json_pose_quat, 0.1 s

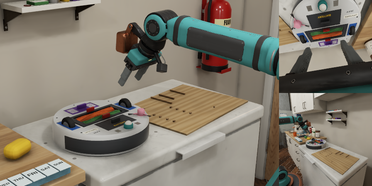R 477 23 241, 55 2 -84, -5 100 0, 69. Camera -509 1039 684, 64 -69 -33, -73 -68 1
{"arm": {"position": [0.477, 0.023, 0.241], "rotation": [0.286, -0.023, 0.958, 0.006], "gripper": 0.069}}

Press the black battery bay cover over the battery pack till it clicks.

{"arm": {"position": [0.472, 0.021, 0.242], "rotation": [0.286, -0.027, 0.958, 0.007]}}
